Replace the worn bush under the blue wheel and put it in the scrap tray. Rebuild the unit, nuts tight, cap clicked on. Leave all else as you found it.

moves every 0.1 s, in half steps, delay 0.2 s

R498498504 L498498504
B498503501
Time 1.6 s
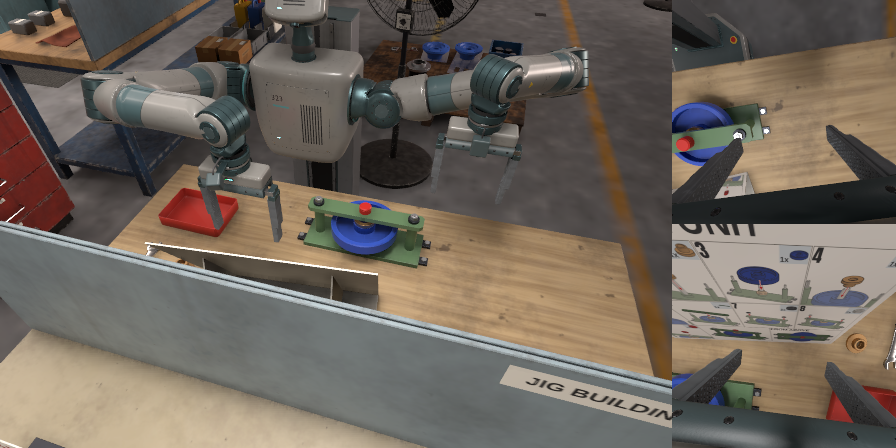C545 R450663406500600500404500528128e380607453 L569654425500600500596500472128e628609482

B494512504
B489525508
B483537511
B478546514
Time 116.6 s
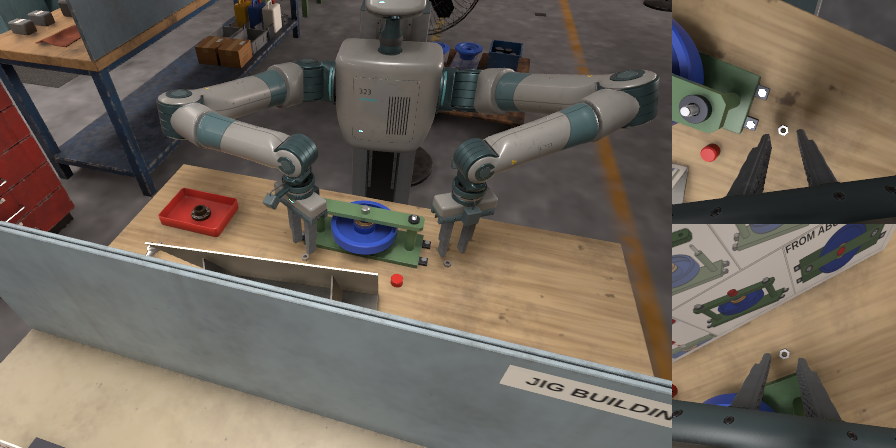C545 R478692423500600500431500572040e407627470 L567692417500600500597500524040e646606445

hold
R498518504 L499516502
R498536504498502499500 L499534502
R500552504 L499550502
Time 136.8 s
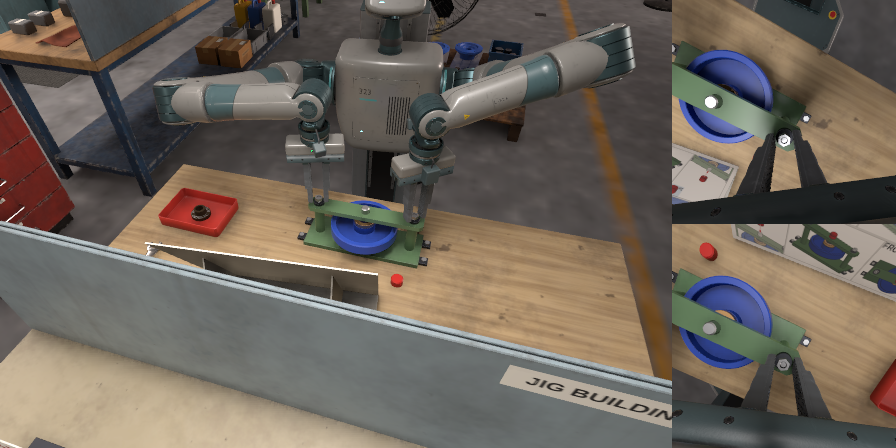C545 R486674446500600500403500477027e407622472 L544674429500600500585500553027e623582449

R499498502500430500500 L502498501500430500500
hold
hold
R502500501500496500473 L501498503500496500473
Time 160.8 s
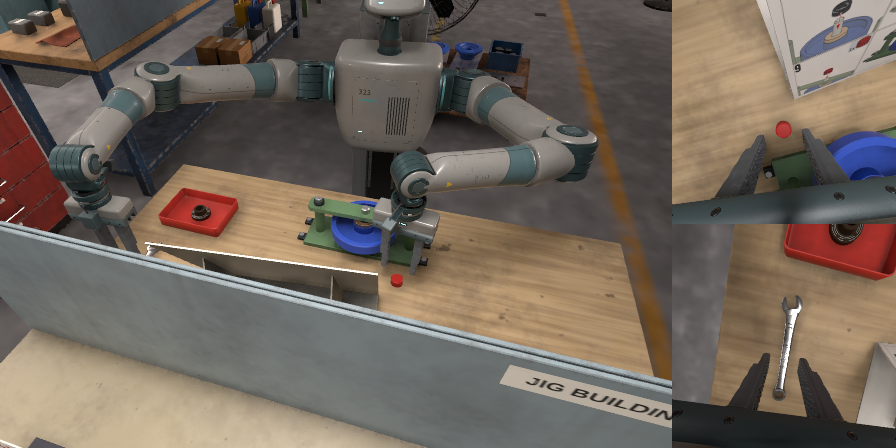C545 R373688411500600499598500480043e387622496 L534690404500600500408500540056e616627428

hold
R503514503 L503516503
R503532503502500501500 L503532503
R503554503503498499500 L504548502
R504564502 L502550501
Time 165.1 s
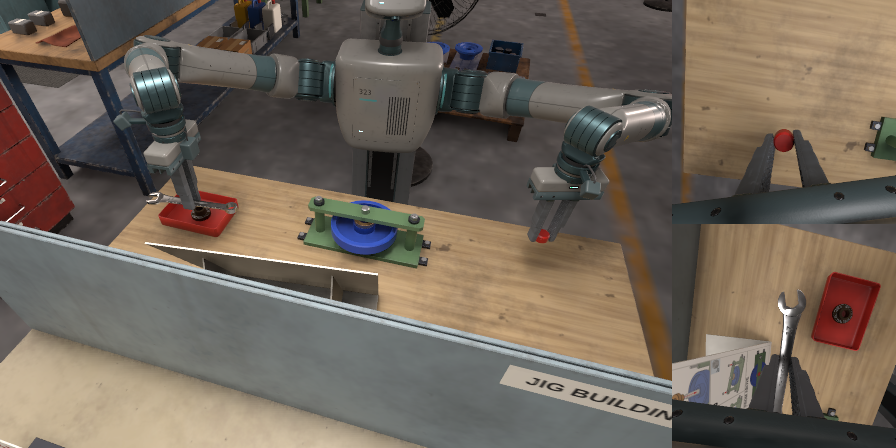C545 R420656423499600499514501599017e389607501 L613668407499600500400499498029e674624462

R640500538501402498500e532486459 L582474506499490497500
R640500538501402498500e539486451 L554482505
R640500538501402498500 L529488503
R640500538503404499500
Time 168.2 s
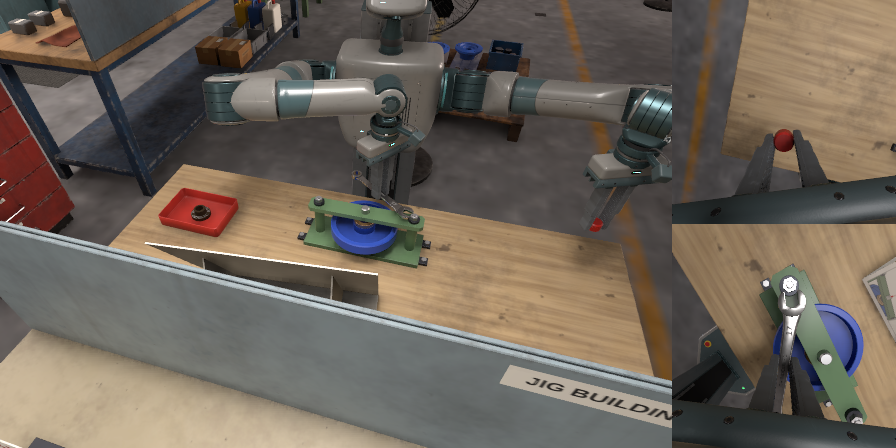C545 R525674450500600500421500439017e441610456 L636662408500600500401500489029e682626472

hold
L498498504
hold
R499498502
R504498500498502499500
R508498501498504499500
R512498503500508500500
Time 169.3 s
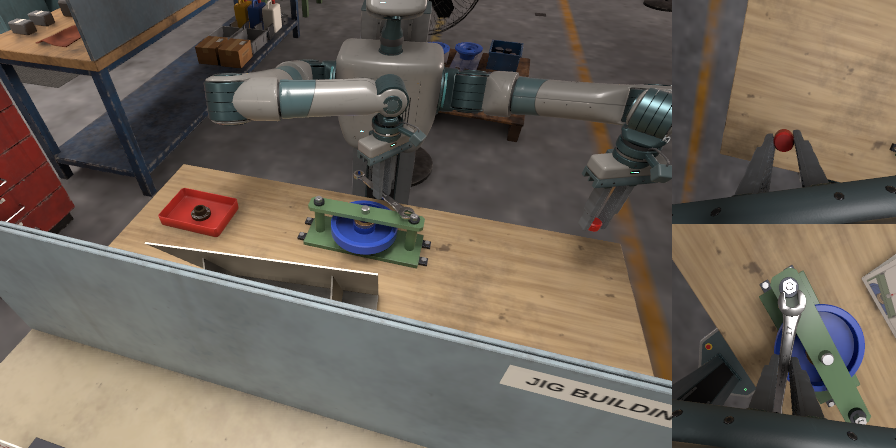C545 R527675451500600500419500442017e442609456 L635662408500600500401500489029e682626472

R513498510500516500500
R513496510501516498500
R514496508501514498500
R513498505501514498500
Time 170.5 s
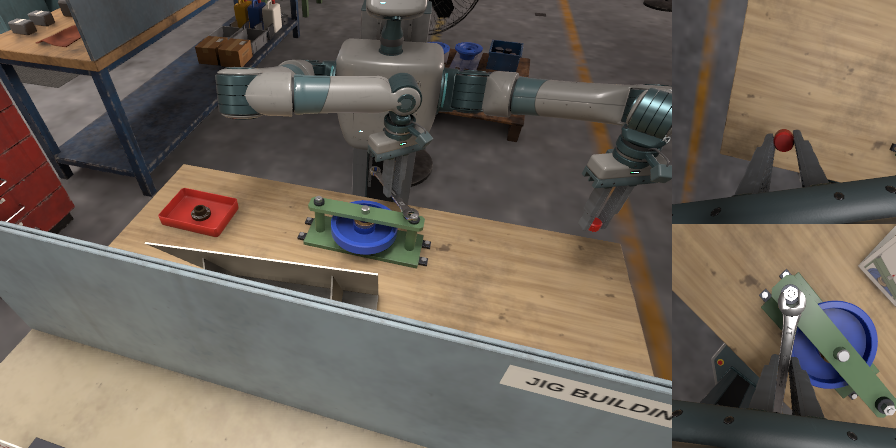C545 R533675452500600500408500460017e448606455 L635662408500600500401500489029e682626472

R500498500500498500500
hold
hold
hold
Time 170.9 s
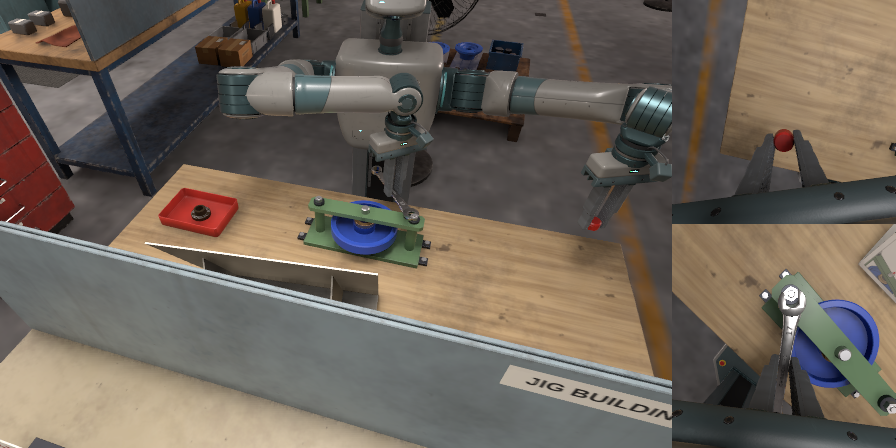C545 R533675452500600501408500462017e449606455 L635661409500600500401500489029e682626472

hold
R500498500499498497500
hold
R502498496497498497500
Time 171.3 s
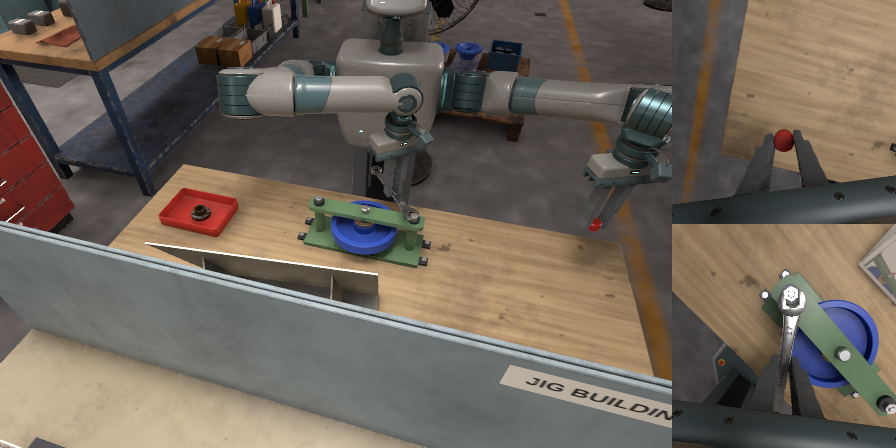C545 R533675452500600501408500461017e449606455 L635662408500600500401500489029e682626472

R506498492
R507498488496498498500
hold
R500498500500498500500
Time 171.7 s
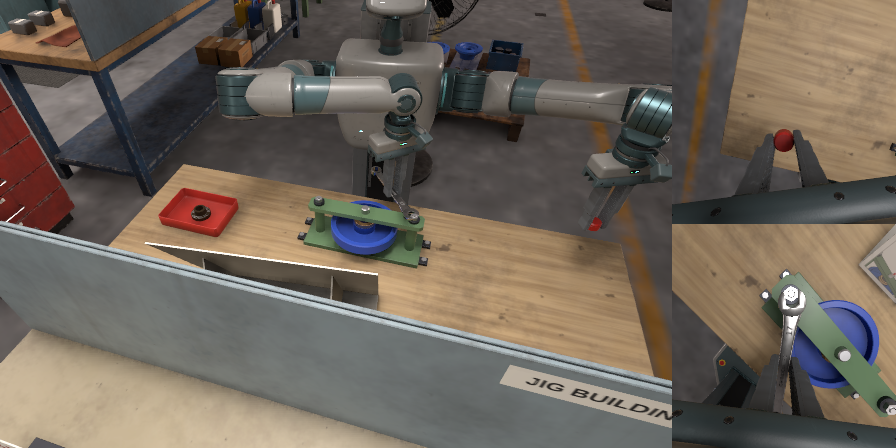C545 R533675452500600501408500461017e448606455 L635661408500600500401500489029e682626472

R497498501499498497500
hold
hold
hold
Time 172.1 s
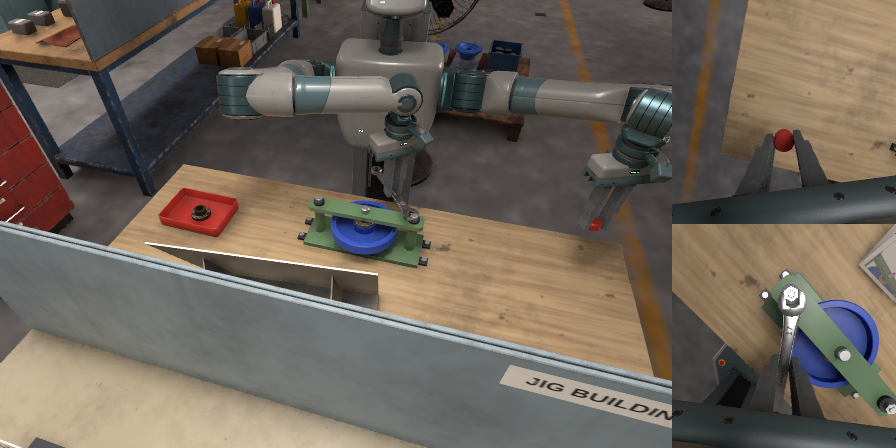C545 R533675452500600501408500461017e449606455 L635662408500600500401500489029e682626472

hold
R495496507497498501500
R490496509497496503500
R482496508497486501500
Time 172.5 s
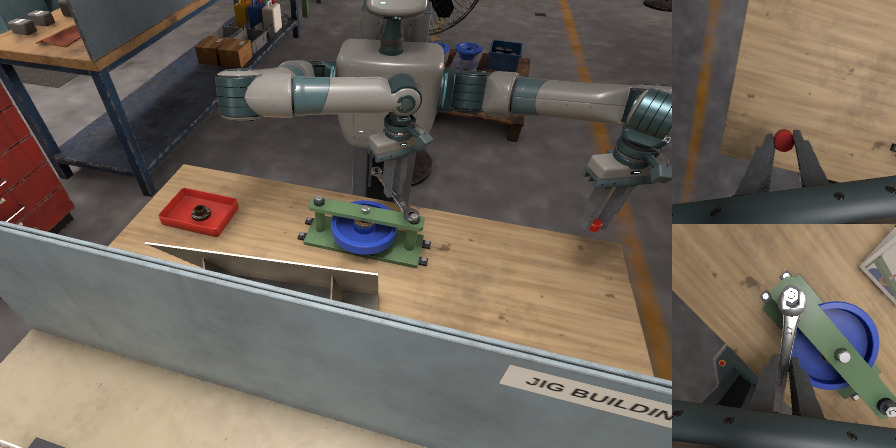C545 R533675452501600500408501461017e448607455 L635662408500600500401500489029e682626472

R474496505499478502500
R470498499500472500500
R467498495500470500500
R469496496500472500500
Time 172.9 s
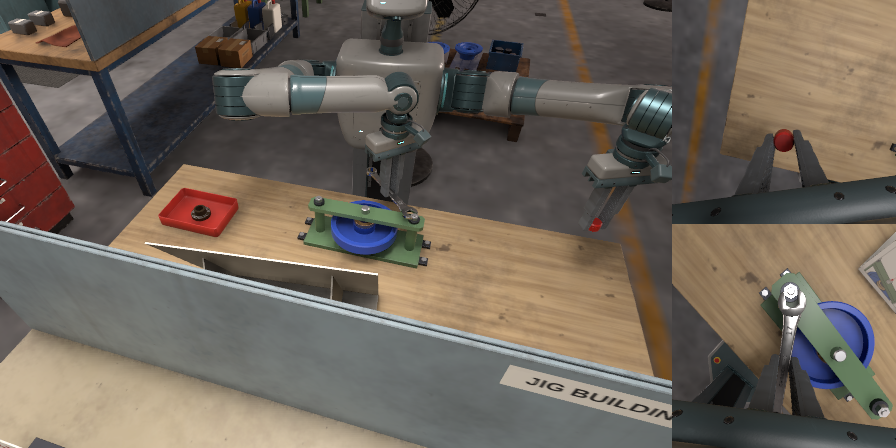C545 R531674452500600499411499454017e446607455 L635662408500600500401500489029e682626472

R470496499501476503500
R473496502501484503500
R475496507501490503500
hold
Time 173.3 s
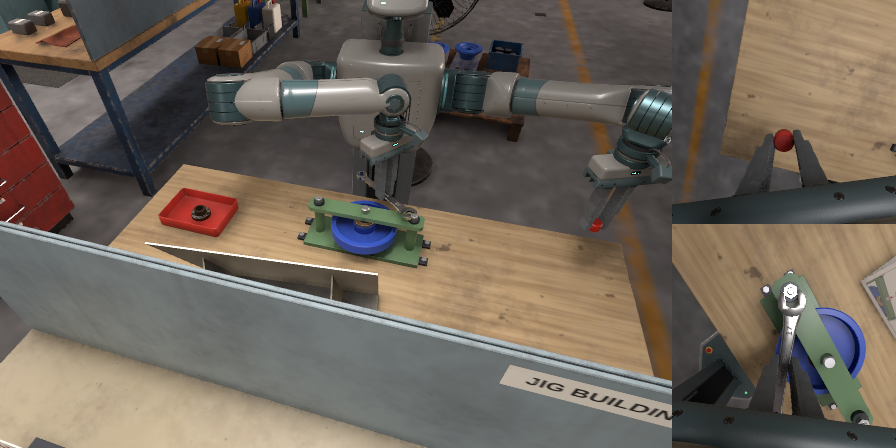C545 R527675450500600499419499441017e442609455 L635662408500600500401500489029e682626472

hold
hold
hold
hold
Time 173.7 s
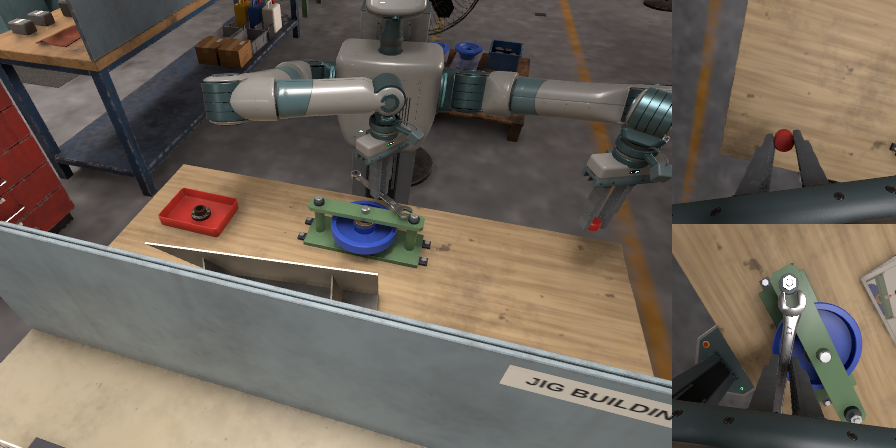C545 R525674451500600499421499439017e440610456 L635662408500600500401500489029e682626472

R497498503
hold
R497498501
R491498496500492500500
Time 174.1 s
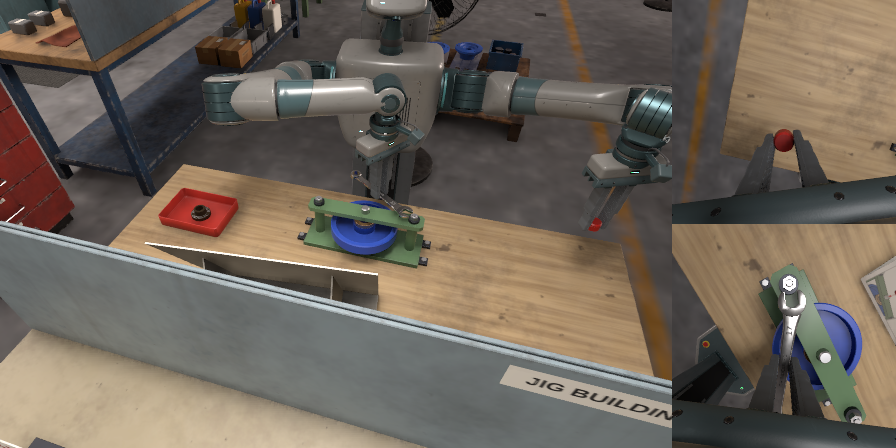C545 R525674451500600499421499439017e440610456 L635662408500600500401500489029e682626472

R485498489503484499500
R481498483503476499500
R482500482500474500500
R486500488500480500500e494510500
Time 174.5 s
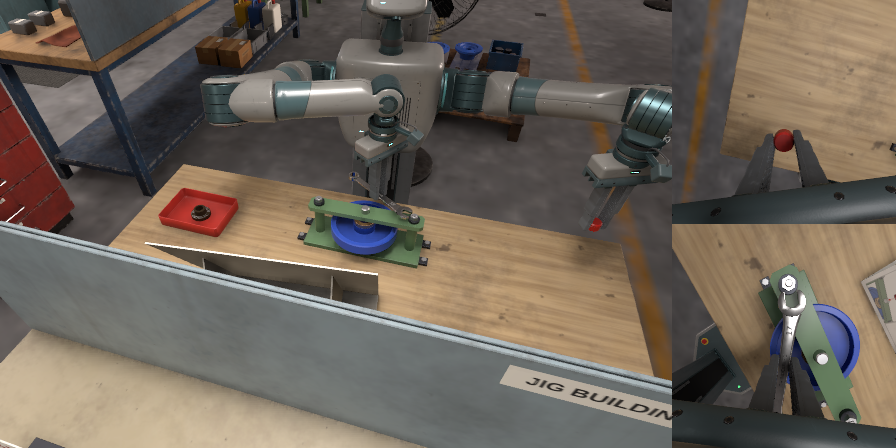C545 R524674449500600500424500435017e439611456 L635662408500600500401500489029e682626472

Re497502501
hold
hold
hold
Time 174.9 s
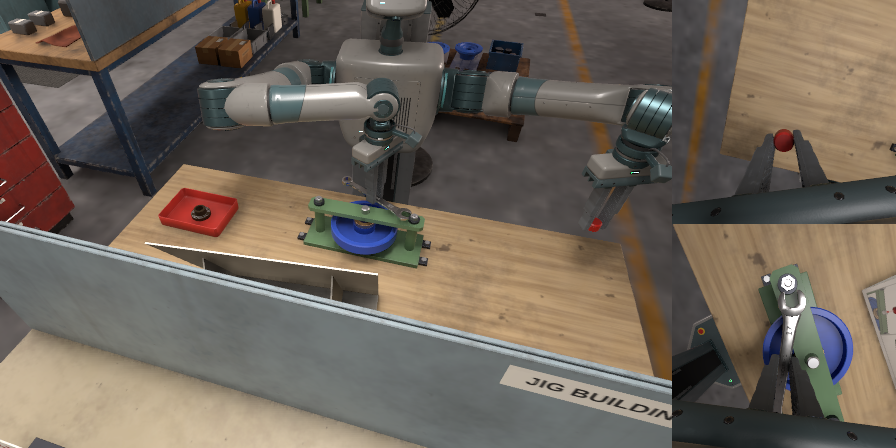C545 R522675447500600500431500427017e437613456 L635662408500600500401500489029e682626472

R499498502
R504498502498502499500
R507496503
R510496506498506499500
R511496509500508500500
R511498511500510500500
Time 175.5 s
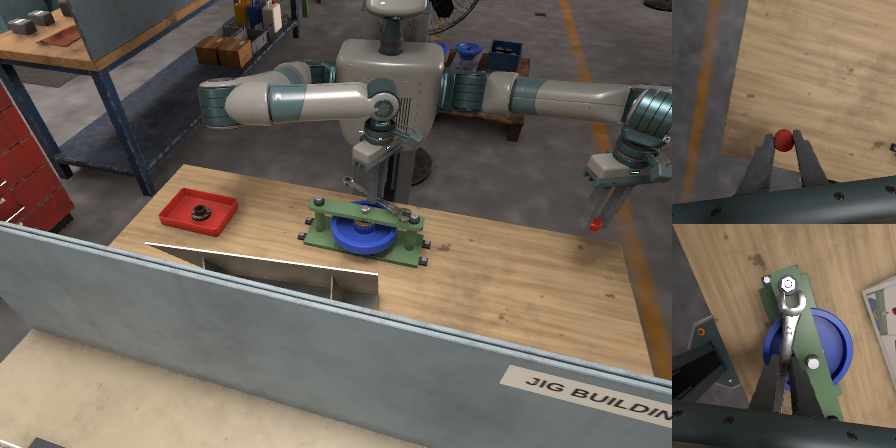C545 R522675447500600500431500428017e438612456 L635662408500600500401500489029e682626472

R510498513500512500500
R510498513500514500500
R510498513500514500500
R511498511501514498500
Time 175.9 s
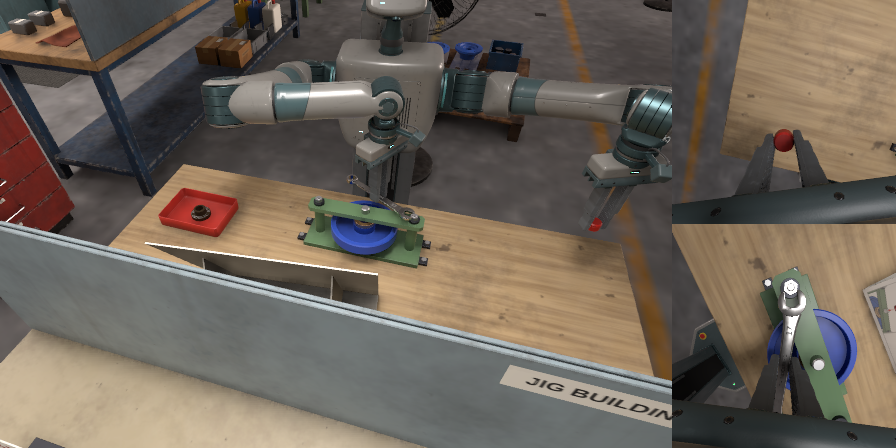C545 R524675448500600500427500432017e440611456 L635662408500600500401500489029e682626472

R511498509501514498500
R511498509501514498500
R514498508500514500500
R514496508500514500500
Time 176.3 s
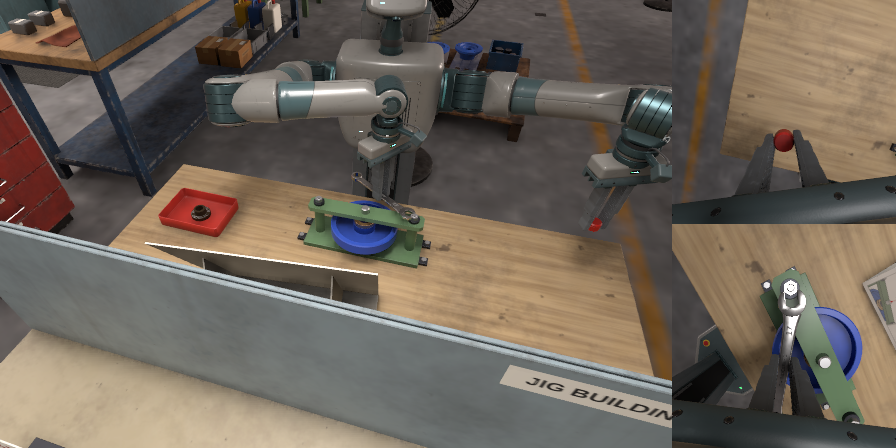C545 R526675450500600500422500438017e441611455 L635662408500600500401500489029e682626472

R514496503500512500500
R513496501
R510498496501504498500
R511498494
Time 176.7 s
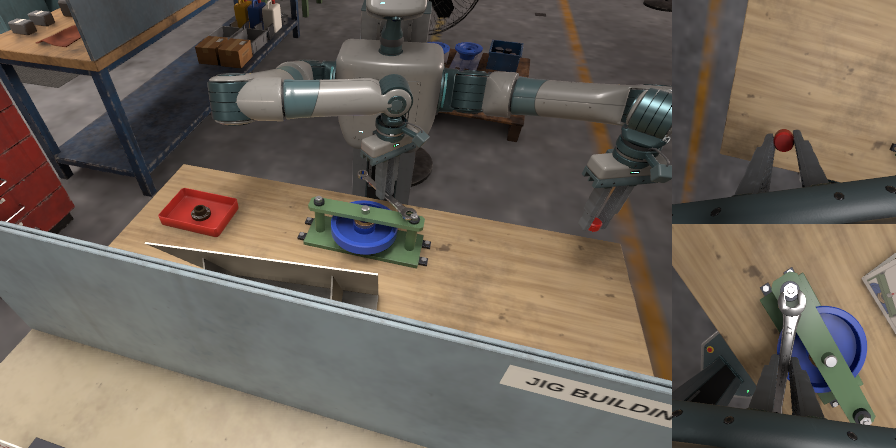C545 R529674450500600500417500445017e444609455 L635662408500600500401500489029e682626472

R509498493498502499500
hold
R503498499
R499498502500502500500
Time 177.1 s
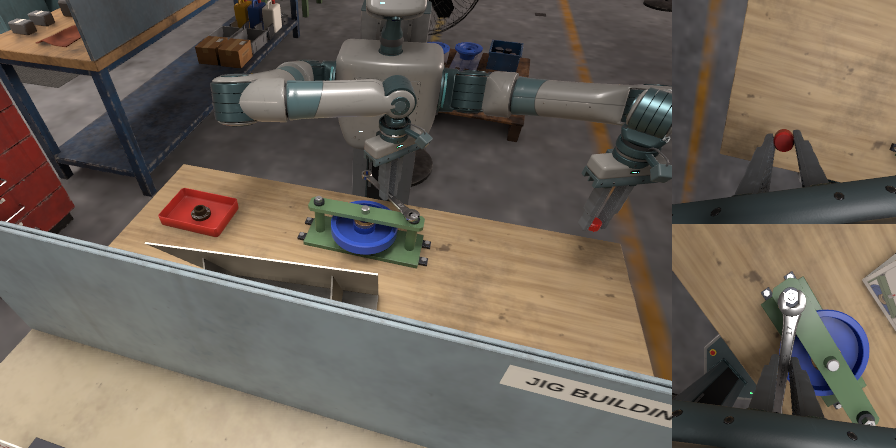C545 R530675449500600500416500446017e446610454 L635662408500600500401500489029e682626472

hold
hold
R506498507500510500500
R513496510500520500500
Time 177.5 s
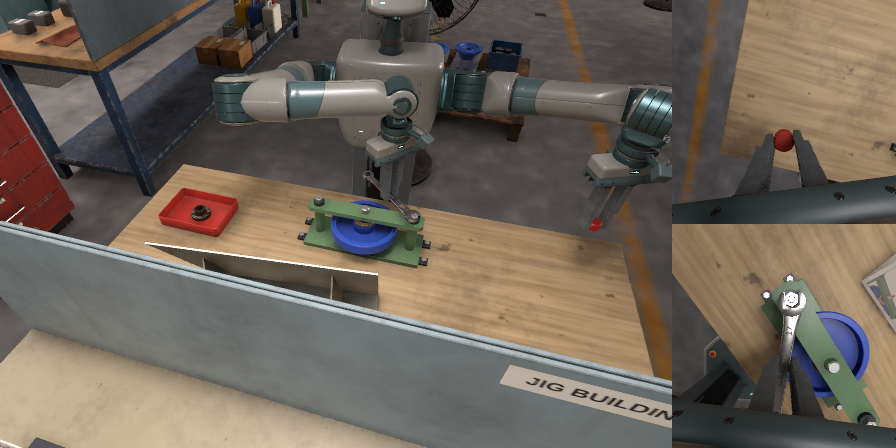C545 R531675449500600500415500447017e446609454 L635662408500600500401500489029e682626472

R523496514500534500500e526480500
R530496517500542500500e530476500
R536498517498548499500e537474500
R540498514499550497500e537478500
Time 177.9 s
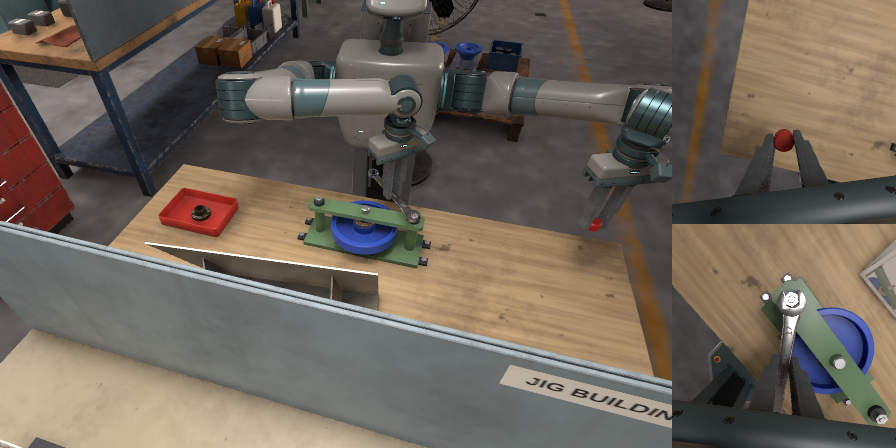C545 R534675451499600500408499460017e450607454 L635661408500600500401500489029e682626472

R540498512499550497500
R542498509499550497500
R541498506499550497500
R542498502499550497500
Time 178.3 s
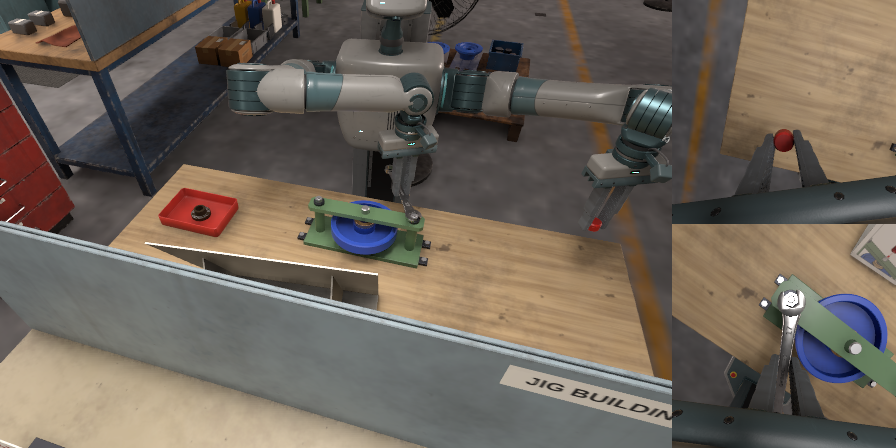C545 R539675452499600500401499483017e454604454 L635662408500600500401500489029e682626472

R544496499499550497500
R545496497498550499500
R544496492498550499500e544480503
R543498490499550497500e544482503
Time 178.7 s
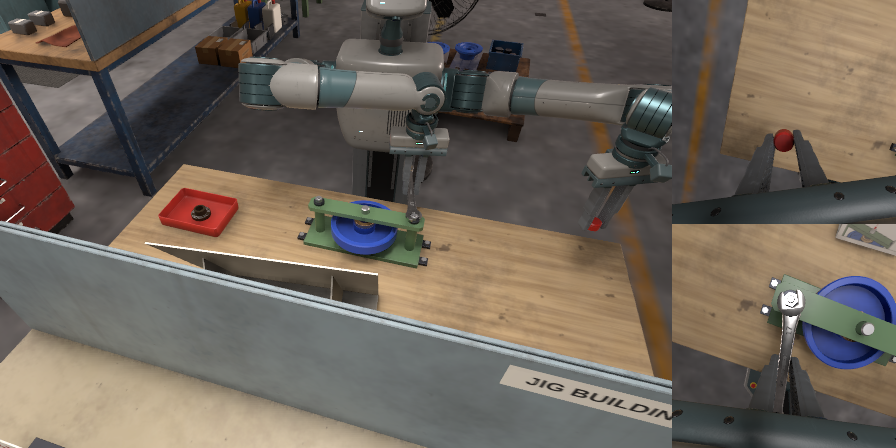C545 R546675453499600500401499511017e461601454 L635661408500600500401500489029e682626472

R545498486499552497500e540484503
R544498481497552497500e540486503
R543498479497552497500e540488503
R540498476497552497500e538490503
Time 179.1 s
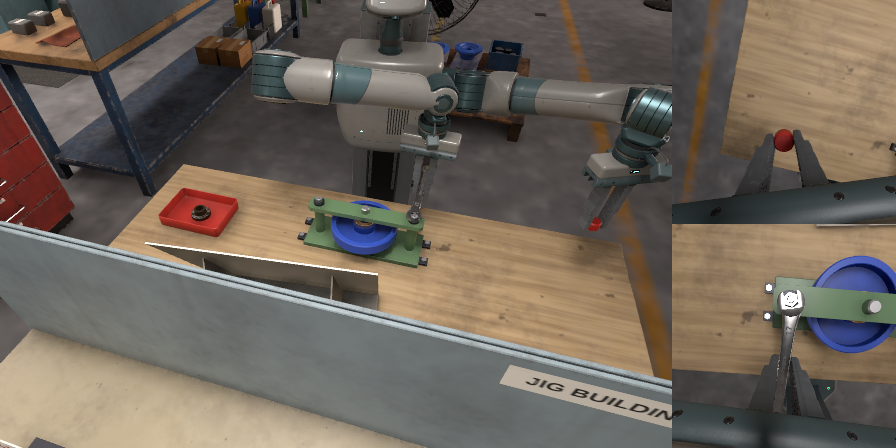C545 R552675452499600501407498537017e468597455 L635661408500600500401500489029e682626472

R540498471497552497500e535490504
R539498468497552497500
R536498465497552497500
R533498462495552496500
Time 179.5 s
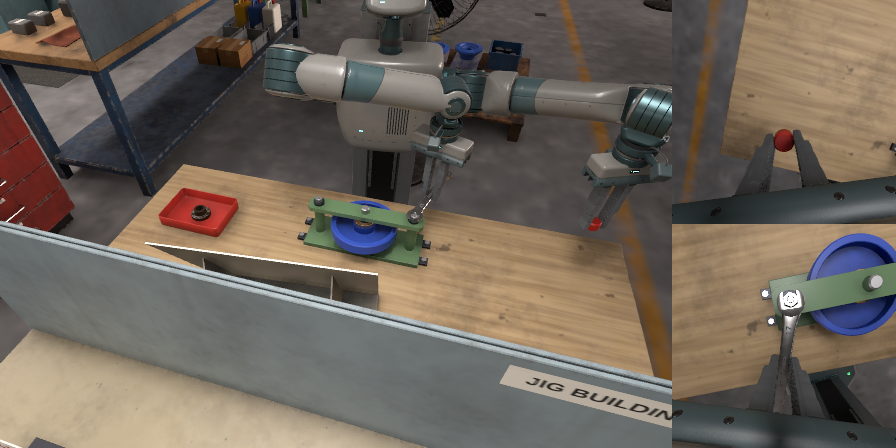C545 R558675449498600501421498561017e475595456 L635661408500600500401500489029e682626472

R532498459495552496500
R529498456495552496500
R526498452494554498500
R522496451494554498500
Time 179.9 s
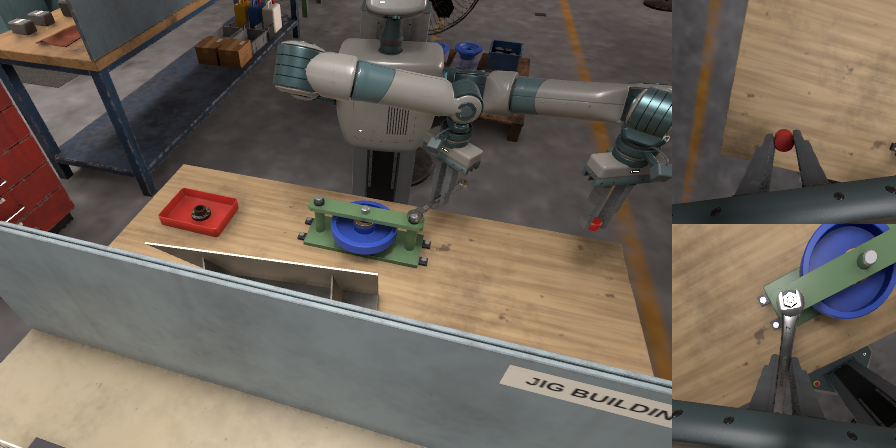C545 R562675444498600502441497581017e480595456 L635661409500600500401500489029e682626472

R519496447494554498500
R518496447493554497500
R513496443493554497500e523492507
R509496441493554497500e520490508
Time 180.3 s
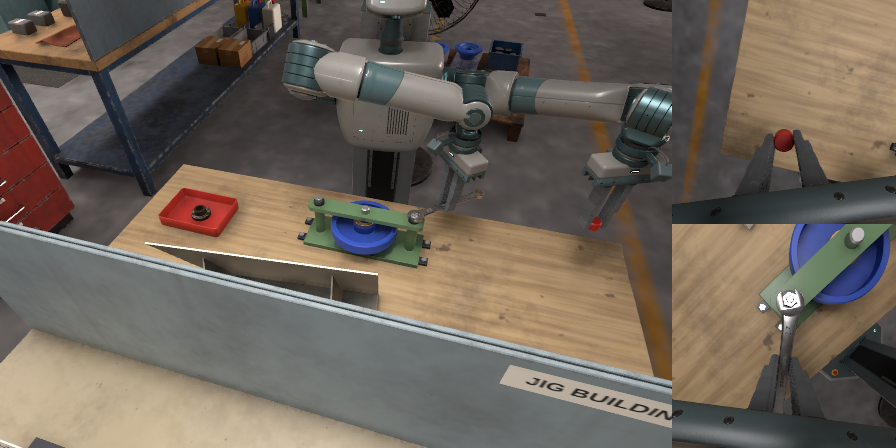C545 R566675439498600503465497594017e485595457 L635661409500600500401500489029e682626472

R505496440492554499500
R501496440492556499500
R497496438492556499500
R494496437490556498500
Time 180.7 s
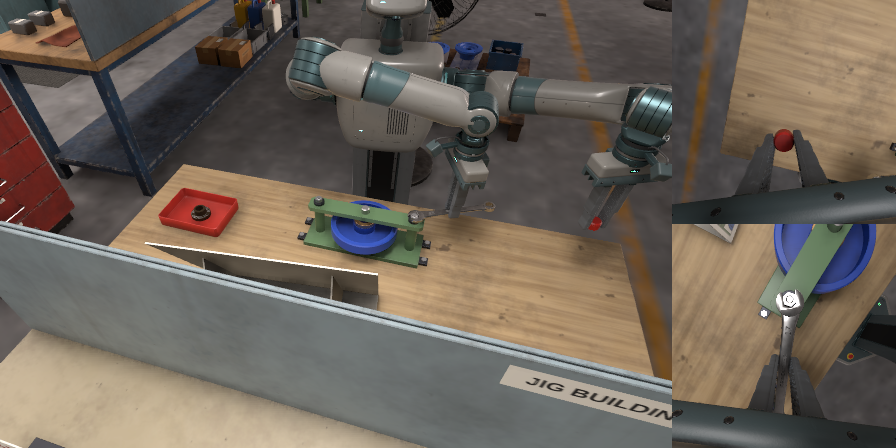C545 R567675433499600504491496600017e488594457 L635661409500600500401500489029e681626472

R487496436491556501500
R483496437491556501500
R480496438491556501500
R476496438489554500500
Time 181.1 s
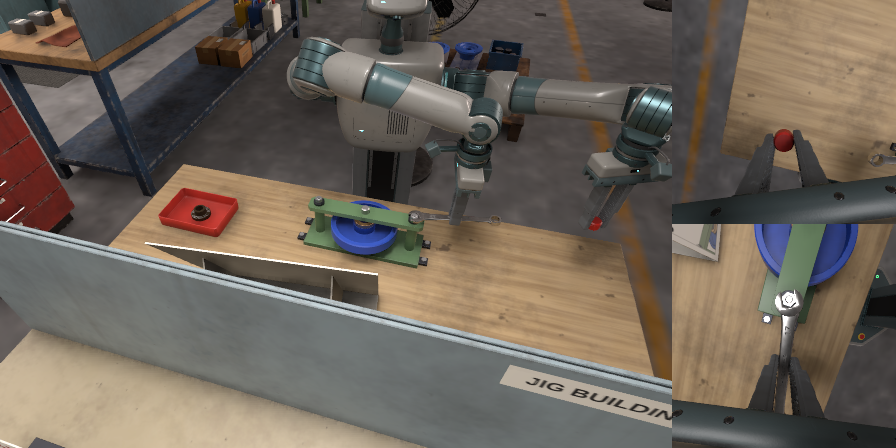C545 R568675427500600504518496598017e490594457 L635661409500600500401500489029e681626472

R475496444488544502500
R477496451490536503500
R480496459490524503500
hold
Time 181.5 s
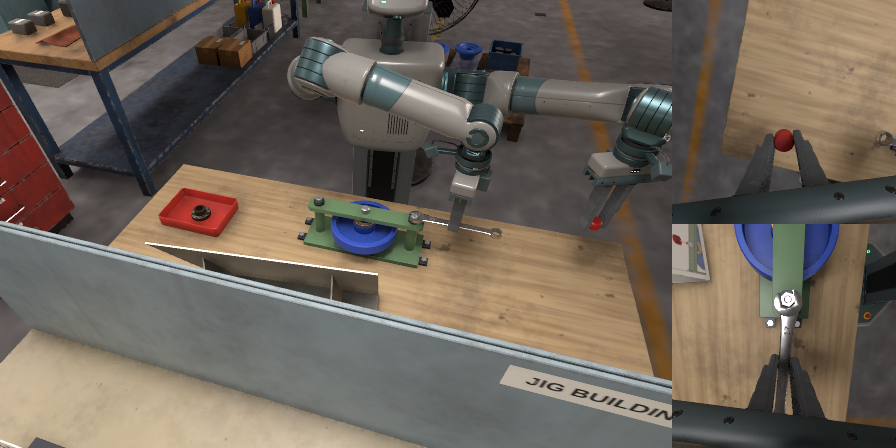C545 R566675422501600504541496591018e491595457 L636661409500600500401500488029e681626472

hold
hold
R487496479490502503500
R492496488490494503500
R494496498490486503500
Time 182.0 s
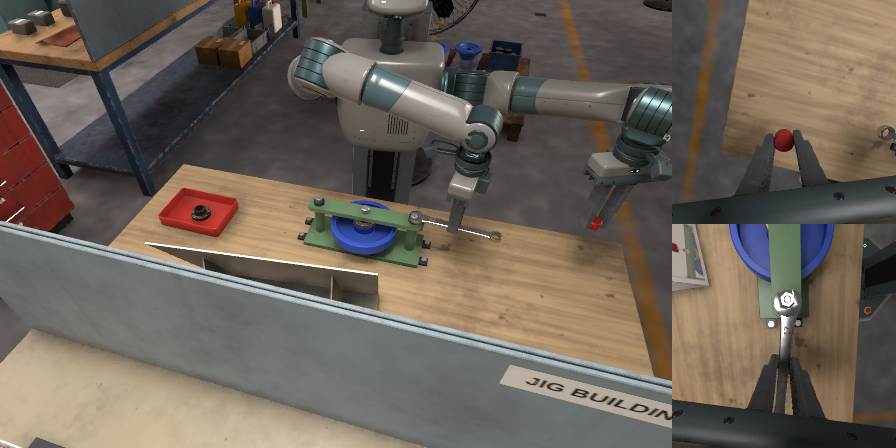C545 R566675421501600504545496589018e491595457 L635661409500600500401500489029e681626471

R498496506493484501500
R500498506
R500498506496490500500
R507498505
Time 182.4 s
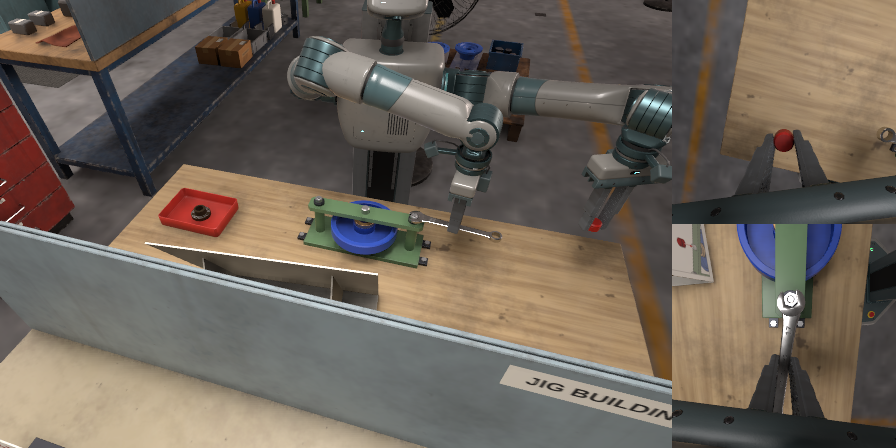C545 R566675421500600501539499592017e490593458 L635662408500600500401500489029e681626471

R514496502
R524496499
R527494498
R520478499
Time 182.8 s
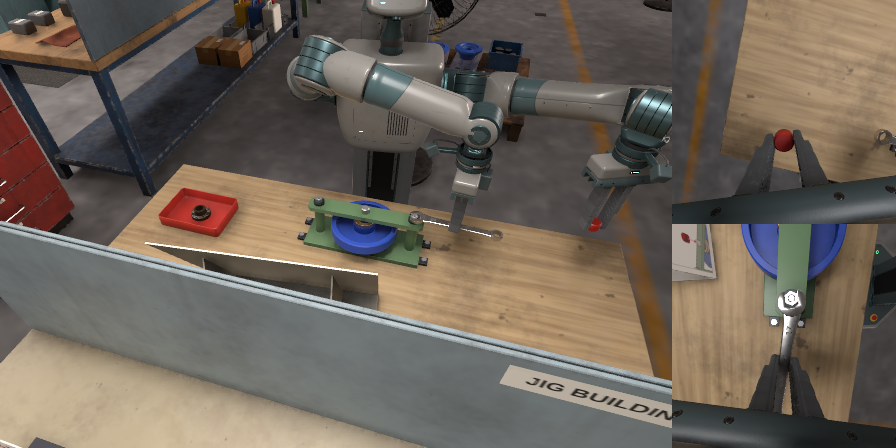C545 R567675422500600500537500593017e491593458 L635661408500600500401500489029e681626472

R506458500498500499500
R481432503498506499500e493468517
R456420506500512500500e470458520
R420428506500520500500e436454519
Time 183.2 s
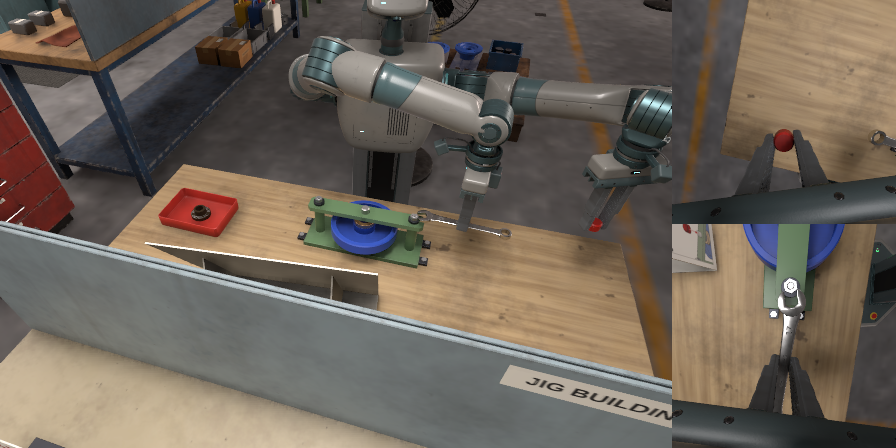C545 R571671421500600500536500593017e494592460 L635662408500600500401500489029e682626472

R388448508500526500500e406458518
R367472508502532501500e387464516
R358488509503536499500e381470520
R356496508502538501500
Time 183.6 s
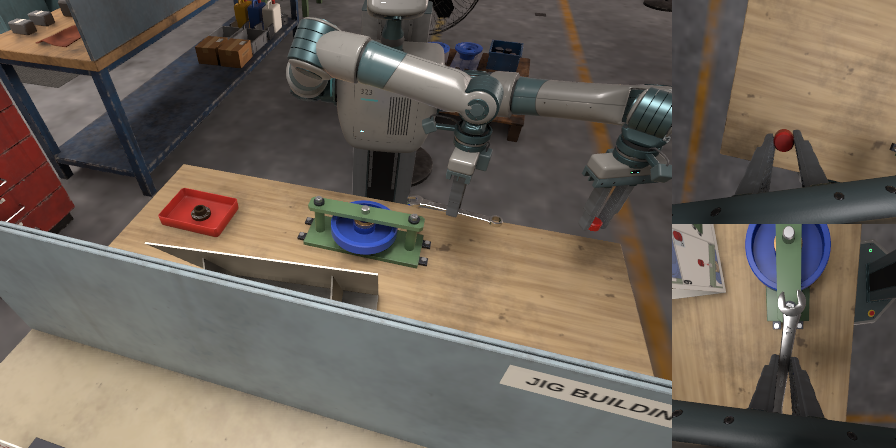C545 R561661421500600499545501590017e486585462 L635662408500600500401500489029e682626472

R356500508500540500500
R355500510500540500500
R357502510500540500500
R357510510502538501500e395494535
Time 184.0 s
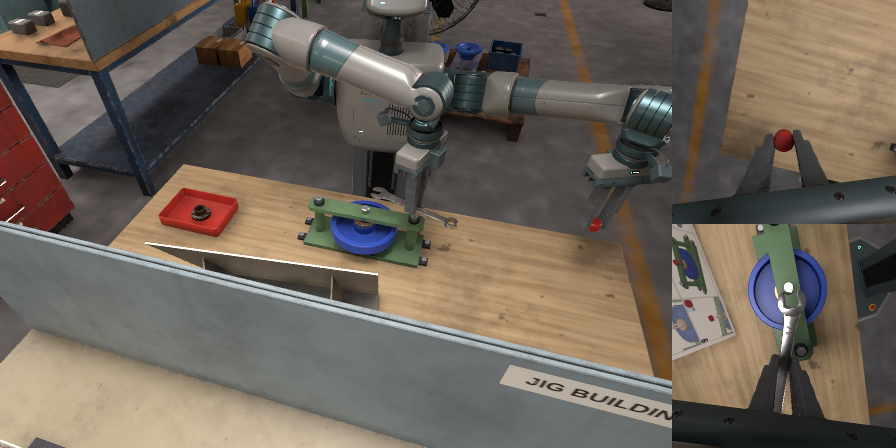C545 R538660422500600500562500578017e465580466 L635662408500600500401500489029e682626472

R364520509502534501500e405500532
R387534507502528501500
R413546505499522502500
R446552504499514502500
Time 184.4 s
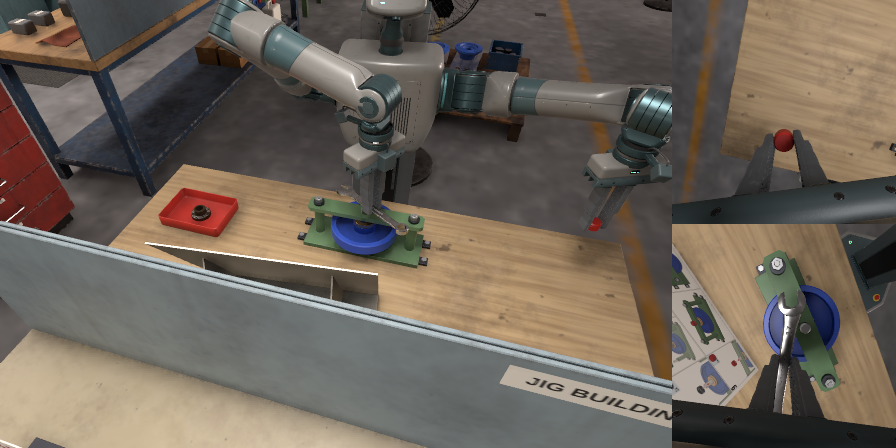C545 R515662423501600500578500563017e446578472 L635661408500600500401500489029e682626472

R472550504499508502500
R490540504
R497532503500502500500
R498520504
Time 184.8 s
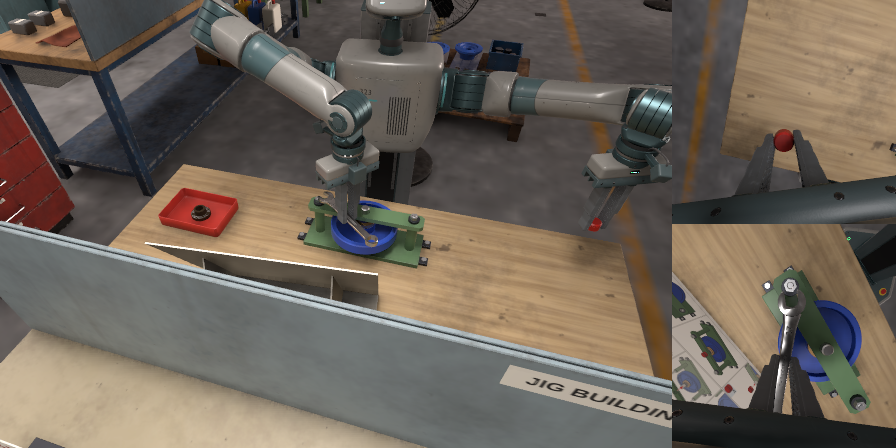C545 R504670423500600500584500555017e438581474 L635662408500600500401500489029e682626472

hold
hold
hold
hold
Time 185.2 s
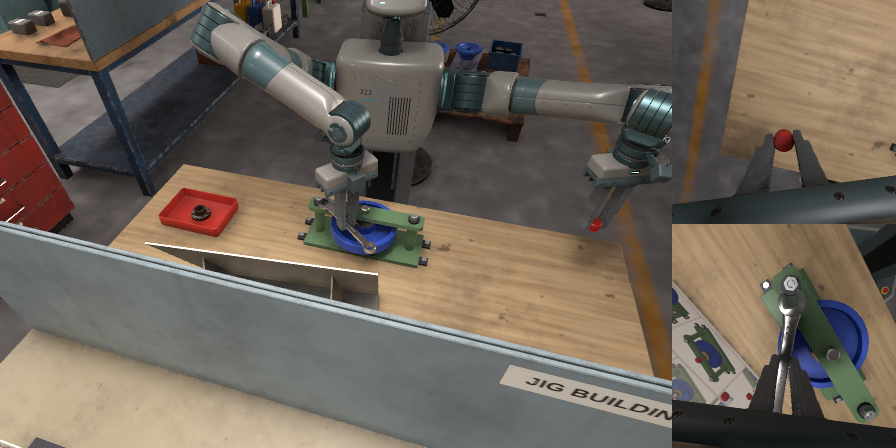C545 R504675423500600500584500554017e438583473 L635662408500600500401500489029e682626472

R497496503
R497496507500498500500
R498496510500494500500
R501496513500492500500
R505498513500490500500
R507498514500488500500
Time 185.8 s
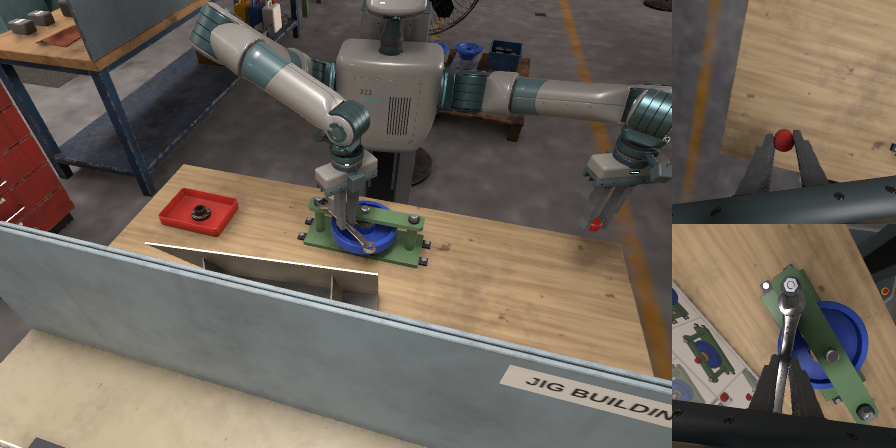C545 R504675424500600500584500555017e438583473 L635662408500600500401500489029e682626472

R509498515500486500500
R509498515500484500500
R509498515500484500500
R507498516500484500500
